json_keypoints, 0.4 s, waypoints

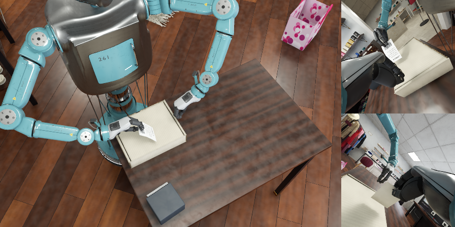R 415 -32 181, 15 68 -72, 15 70 70, 0, tips 15 40 123, 21 51 124, 4 52 124. L 410 162 127, 2 -17 -98, -8 98 -18, 0, tips 14 -41 123, 21 -50 126, 4 -50 125. Base. Camera 1041 -193 1334, -46 23 -86, 48 88 -2
{"right": {"points": [396.7, -114.0, 266.7, 413.1, -39.4, 173.7, 416.0, -25.3, 187.6], "thumb": [15.1, 40.1, 122.8], "index": [21.3, 51.0, 124.1], "middle": [4.3, 52.2, 123.6]}, "left": {"points": [407.8, 182.5, 245.3, 409.1, 171.4, 125.4, 410.8, 151.8, 128.9], "thumb": [14.2, -40.6, 123.4], "index": [21.4, -50.1, 125.5], "middle": [3.7, -50.0, 125.0]}, "base": [0.0, 0.0, 0.000]}

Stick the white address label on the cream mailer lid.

{"right": {"points": [383.1, -85.0, 256.1, 385.5, -8.7, 163.0, 385.9, 5.7, 176.9], "thumb": [15.1, 47.5, 120.4], "index": [20.2, 46.5, 121.9], "middle": [4.4, 49.6, 122.1]}, "left": {"points": [407.7, 182.6, 245.4, 409.0, 171.5, 125.5, 410.7, 151.9, 129.0], "thumb": [15.3, -43.7, 122.5], "index": [20.9, -47.9, 124.3], "middle": [3.8, -49.6, 124.1]}, "base": [0.0, 0.2, 0.000]}
